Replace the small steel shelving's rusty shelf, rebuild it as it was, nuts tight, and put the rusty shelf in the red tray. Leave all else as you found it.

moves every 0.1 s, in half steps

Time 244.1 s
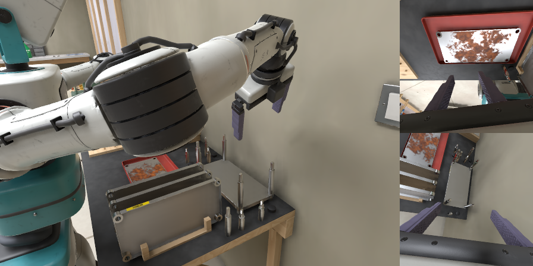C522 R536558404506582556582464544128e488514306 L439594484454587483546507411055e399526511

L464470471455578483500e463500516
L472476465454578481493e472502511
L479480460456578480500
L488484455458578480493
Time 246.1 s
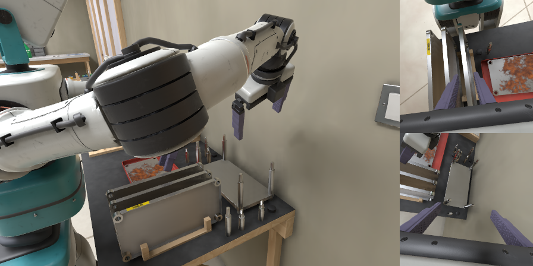C522 R536557404506582556582464544128e488514306 L466598419466590474453508588038e431545483

L501500502499500498500
L501500502
L500502500
L494516495
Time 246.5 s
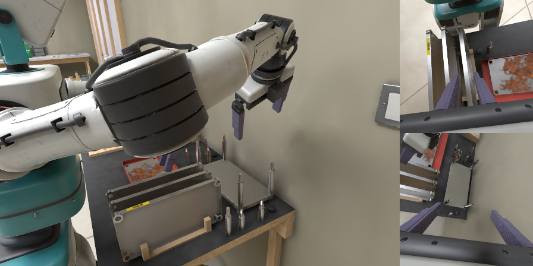C522 R536557404506582556582464544128e488514306 L466599419466590473453508588038e430545483

L487532492
L481550485
L475564481e492528502
L474570479
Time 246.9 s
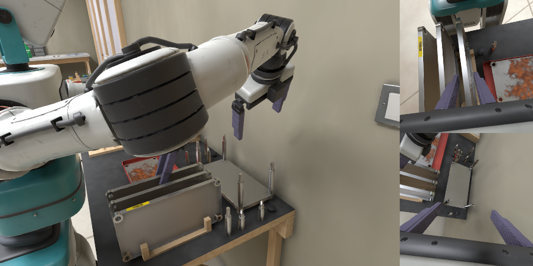C522 R536557404506582556582464544128e488514306 L462611415466590474453508588038e429550484

L474570479
L478562482
L481548485
L489526493
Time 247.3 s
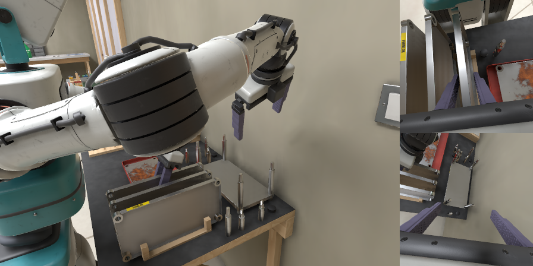C522 R536558404506582556582464544128e488514306 L457623412466590473453508588038e427558483

hold
L500500500
L500500500500500500462
hold
L500500500
hold
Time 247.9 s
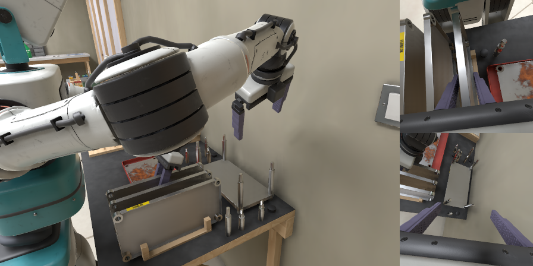C522 R536557404506582556582464544128e488514306 L457624412466590473453508588025e427558483

hold
hold
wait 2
L500490500
L500476500
